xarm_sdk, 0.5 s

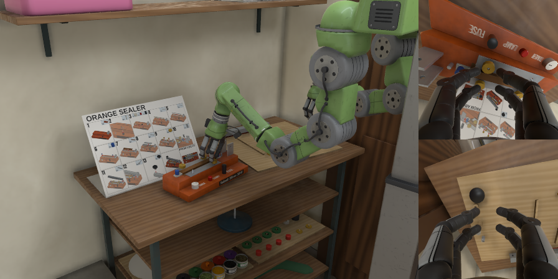R 421 -359 135, 0 0 -100, 43 90 0, 28, tips 18 -22 146, 18 22 146, -18 22 147, -18 -22 147. L 559 180 96, 25 9 -96, -33 94 0, 27, tips 18 21 147, 18 -22 147, -18 -22 147, -18 21 147. Base. Camera -373 1157 716, 64 -67 -38, -73 -69 -1
right.set_servo_cartesian([421.4, -359.0, 134.9, 180.0, -0.2, 154.7])
right.set_gripper_position(189)
right.move_thumb(18.4, -21.7, 146.3)
right.move_index(18.4, 22.3, 146.4)
right.move_middle(-18.4, 22.0, 146.8)
right.move_ring(-18.4, -22.0, 146.6)
left.set_servo_cartesian([558.5, 180.0, 95.8, 179.8, 15.6, -160.8])
left.set_gripper_position(182)
left.move_thumb(18.3, 21.3, 146.8)
left.move_index(18.4, -21.7, 146.9)
left.move_middle(-18.4, -21.6, 146.6)
left.move_ring(-18.4, 21.4, 146.5)
base.move(0.0, 0.0, 0.0)

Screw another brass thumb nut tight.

right.set_servo_cartesian([421.7, -359.2, 134.6, 179.9, -0.2, 154.7])
right.move_thumb(18.4, -22.0, 146.2)
right.move_index(18.4, 22.4, 146.1)
right.move_middle(-18.4, 22.7, 147.0)
right.move_ring(-18.4, -22.0, 146.7)
left.set_servo_cartesian([557.4, 182.6, 84.8, 179.9, 17.0, -149.3])
left.set_gripper_position(180)
left.move_thumb(18.3, 21.5, 146.9)
left.move_index(18.4, -21.1, 146.9)
left.move_middle(-18.4, -21.4, 146.5)
left.move_ring(-18.4, 21.5, 146.4)
base.move(-0.1, -0.1, 0.0)
